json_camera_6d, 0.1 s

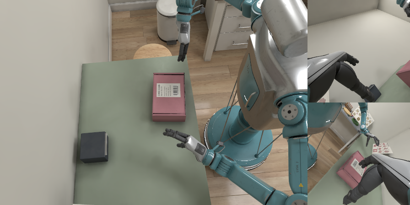R 128 -250 1184, -10 45 89, -2 89 -45, 96, tips 15 -12 123, 21 106 124, 4 106 126. L 80 147 1023, -77 -12 62, 46 57 68, 96, tips 15 12 123, 21 -104 125, 4 -106 125. Base. Camera 1143, -4 -45 -89
{"right": {"position": [0.128, -0.250, 1.184], "rotation": [0.995, 0.062, 0.081, -0.019, 0.893, -0.449], "gripper": 0.096, "thumb": [0.015, -0.012, 0.123], "index": [0.021, 0.106, 0.124], "middle": [0.004, 0.106, 0.126]}, "left": {"position": [0.080, 0.147, 1.023], "rotation": [0.436, -0.811, 0.389, 0.458, 0.572, 0.680], "gripper": 0.096, "thumb": [0.015, 0.012, 0.123], "index": [0.021, -0.104, 0.125], "middle": [0.004, -0.106, 0.125]}, "base": [0.000, 0.000, 0.000]}

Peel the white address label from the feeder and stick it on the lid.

{"done": true}
